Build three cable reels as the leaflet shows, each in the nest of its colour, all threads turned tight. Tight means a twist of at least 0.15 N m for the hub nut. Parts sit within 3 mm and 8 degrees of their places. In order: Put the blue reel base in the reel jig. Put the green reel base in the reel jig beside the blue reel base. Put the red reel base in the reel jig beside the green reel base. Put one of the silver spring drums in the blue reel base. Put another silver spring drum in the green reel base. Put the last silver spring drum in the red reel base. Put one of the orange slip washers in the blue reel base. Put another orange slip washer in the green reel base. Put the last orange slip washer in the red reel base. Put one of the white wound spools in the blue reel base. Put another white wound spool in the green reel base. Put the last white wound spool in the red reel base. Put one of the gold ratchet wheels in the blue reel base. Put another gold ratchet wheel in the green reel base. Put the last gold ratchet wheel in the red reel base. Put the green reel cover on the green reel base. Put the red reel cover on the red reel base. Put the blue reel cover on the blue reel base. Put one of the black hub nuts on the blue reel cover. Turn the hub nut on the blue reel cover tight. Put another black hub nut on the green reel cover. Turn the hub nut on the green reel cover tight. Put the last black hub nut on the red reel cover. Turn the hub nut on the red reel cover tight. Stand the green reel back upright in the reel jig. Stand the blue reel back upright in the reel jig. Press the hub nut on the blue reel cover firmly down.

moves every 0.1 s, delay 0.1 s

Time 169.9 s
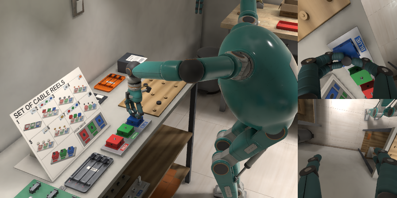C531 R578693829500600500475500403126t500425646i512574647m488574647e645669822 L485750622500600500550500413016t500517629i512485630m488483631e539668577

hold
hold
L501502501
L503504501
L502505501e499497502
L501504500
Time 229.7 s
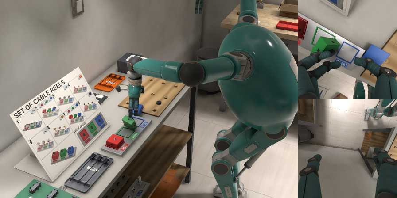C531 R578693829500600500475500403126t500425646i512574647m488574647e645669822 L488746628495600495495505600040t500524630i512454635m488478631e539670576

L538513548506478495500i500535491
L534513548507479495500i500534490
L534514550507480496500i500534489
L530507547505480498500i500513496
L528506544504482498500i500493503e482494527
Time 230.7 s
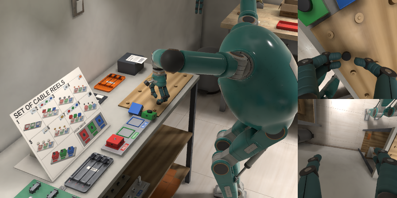C531 R578693829500600500475500403126t500425646i512574647m488574647e645669822 L513756665500600500444500583028t500523630i512478630m488478630e523669597

hold
hold
L500505500
L500510499
L500512499
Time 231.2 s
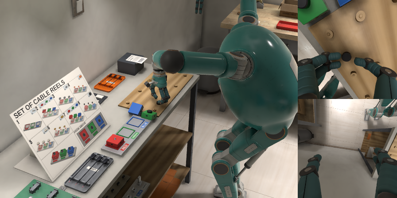C531 R578693829499600500475500403126t500425646i512574647m488574647e645669822 L513758665500600500444500583028t500524630i512478630m488478630e522670597

L500510500t500494500i500504500m500504500
L500506500500501500500t500493500i500505500m500505500
hold
L500501500i500505500m500505500
Lt500502500i500505500m500499500
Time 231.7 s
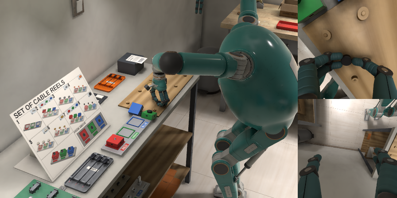C531 R578693829499600500475500403126t500425646i512574647m488574647e645669822 L513761665500600500445500583018t500518630i512483631m488482631e522671598

Lt500501499i500501500m500501499
Lt500499498i500501499m500502499
Lt500495497i500501498m500504498
Lt500497498i500500499m500502499
L500499500t500497499i500502499m500503499
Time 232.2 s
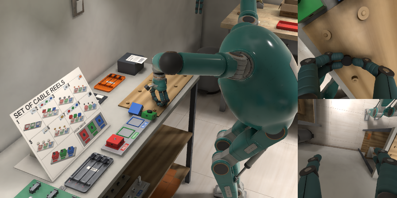C531 R578693829500600500475500403126t500425646i512574647m488574647e645669822 L513761665500600500445500583018t500518628i512483630m488483630e522671598

L500490499500499500500
L498480496500498500500
L490473485500494500500
L483473471500490500500i500503499
L477481461500486500500t500497499e523495470
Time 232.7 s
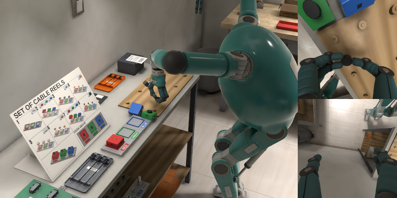C531 R578693829499600500475500403126t500425646i512574647m488574647e645669822 L509751658500600500438500578017t500518629i512484630m488483630e527668590

L473491455500484500500m500503499e523499471
L471497453500483500500
L471500452500482500500
L472500452499482500500t500496499
L472500452499483500500i500504499m500504499
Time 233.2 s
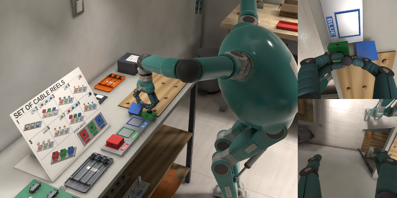C531 R578693829499600500475500403126t500425646i512574647m488574647e645669822 L494748633500600500416500554017t500518629i512484630m488484630e539670577

L471500453500483500500
L472500452500482500500i500504498
L472500452499483500500e505501496
L471500452499483501500i500504498e501500499
L471500454499483501500
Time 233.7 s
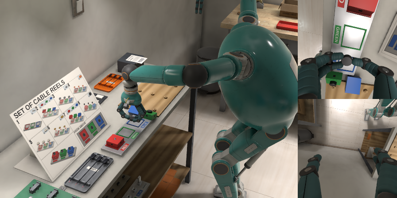C531 R578693829499600500475500403126t500425646i512574647m488574647e645669822 L477748604500600500402500521017t500518629i512484630m488484630e542671573

L472501454499482500500
L474502456500483500500
L476502460500485501500
L482503470499490501500
L488504481499490500500
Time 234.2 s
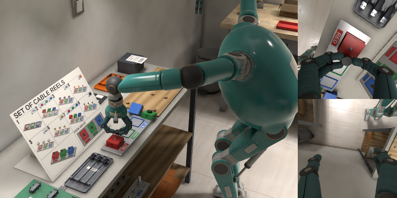C531 R578693829500600500475500403126t500425646i512574647m488574647e645669822 L466749585500600500400500497017t500518629i512484630m488484630e538674575

L494503491500475500500
L499501497500459500500e500497502
L500500500499451501500
L500499501499450501500
L500500500500449500500
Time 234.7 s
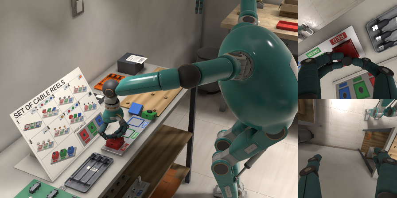C531 R578693829500600500475500403126t500425646i512574647m488574647e645669822 L465750582500600500433500426017t500518629i512484630m488484630e537674577

L500500500500449500500
L500500500500449500500e499497502
L500500500500450500500
L500500500500450500500
L500500500500449500500
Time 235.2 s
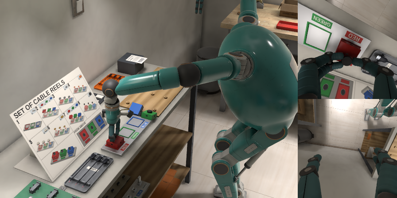C531 R578693829499600500475500403126t500425646i512574647m488574647e645669822 L465750582500600500521500402017t500518629i512484630m488484630e536673577

L500500500500449500500e500496502
L500500500500449500500
L500500500500449501500
L500500500500453501500
L500500500500470500500
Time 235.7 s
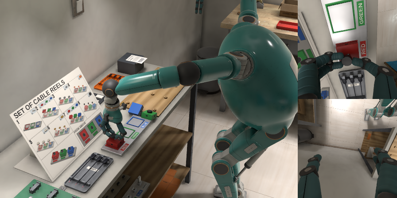C531 R578693829500600500475500403126t500425646i512574647m488574647e645669822 L465750582500600500587500450017t500518629i512484630m488484630e536672578

hold
L500500499500498500500
hold
L501500500
L503501501
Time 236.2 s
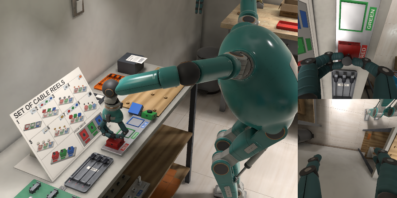C531 R578693829500600500475500403126t500425646i512574647m488574647e645669822 L465750582500600500591500459017t500518629i512484630m488484630e536672578

L504502502
L503503501i500505497
hold
L500503500
L500504500
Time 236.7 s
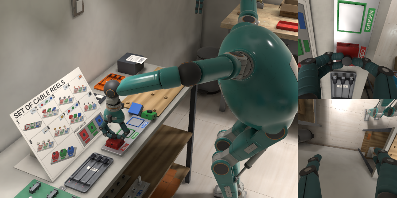C531 R578693829499600500475500403126t500425646i512574647m488574647e645669822 L466751583500600500591500459017t500518629i512484630m488484630e537672577

L500504500
hold
L500501501
hold
hold
L500501500500522500500
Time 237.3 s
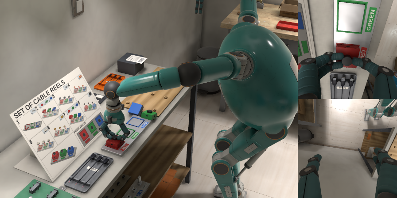C531 R578693829499600500475500403126t500425646i512574647m488574647e645669822 L466752583500600500591500459017t500518629i512484630m488484630e537672577

L500501500500543500500e499499501
L500501500500551500500
L499501500500552500500
L500502500500553500500
L500502501500553500500
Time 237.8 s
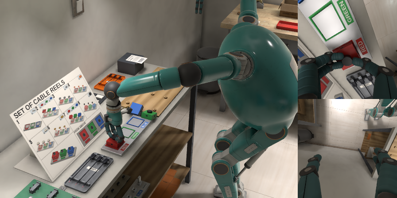C531 R578693829499600500475500403126t500425646i512574647m488574647e645669822 L466752583500600500525501403017t500519629i512484629m488485630e537673577

L500502501499552500500
L500501501499552500500
L500501501500552499500e499499502
L500501501500552499500
L500501501500552500500
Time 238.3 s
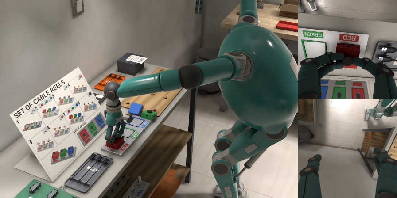C531 R578693829500600500475500403126t500425646i512574647m488574647e645669822 L466752583500600500435500424017t500519629i512485629m488485630e537674577

L500501501500552500500
L500502501500553500500
L500502501500553500500
L500501502500552500500
L501501502500552500500e501499500
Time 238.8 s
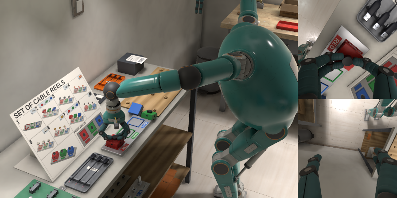C531 R578693829499600500475500403126t500425646i512574647m488574647e645669822 L466752583500600500400500502017t500519629i512484629m488485630e537676576

L501502501500552500500
L501502501500552500500
L501502501500553500500
L501501501500553500500
L501501501500552500500
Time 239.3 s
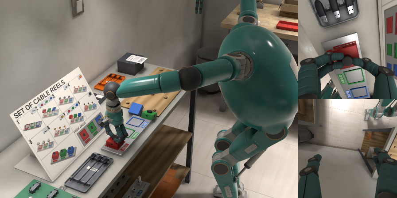C531 R578693829500600500475500403126t500425646i512574647m488574647e645669822 L466752583500600500445500584017t500519629i512484629m488485630e538676575

L501501501500552500500e501498500
L501502501500552500500
L501502501500552500500
L501502500500552500500
L501502500500553499500
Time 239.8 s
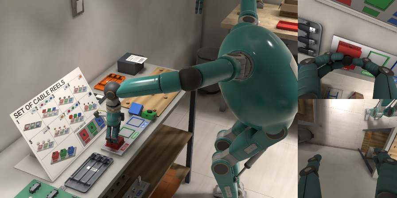C531 R578693829499600500475500403126t500425646i512574647m488574647e645669822 L466752583499600500538500593017t500518629i512484629m488485630e538677575

L501501500500553499500
L501502500500552500500t500497499i500503499m500502499
L501502500500552500500t500499500i500501500m500501500e500499500
L501502500500549500500t500501500i500499500m500499500
L500501500500531500500t500502500i500498500m500498500
